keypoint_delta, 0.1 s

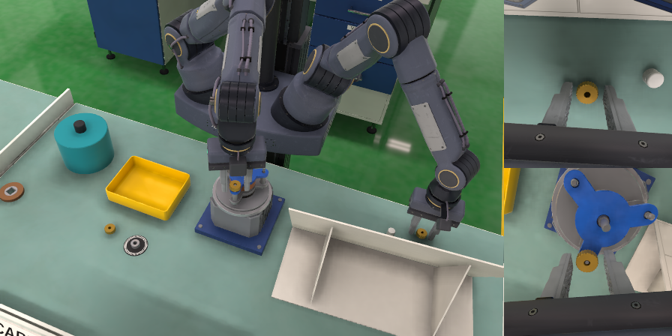R -1 741 618, 0 100 0, 99 0 10, 36. L 449 901 621, 0 100 -1, -94 0 35, 36. Base. Camera 916, 3 74 67, 100 -4 0

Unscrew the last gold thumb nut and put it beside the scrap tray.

R500500501535500503464500496 L500500500 B500500500
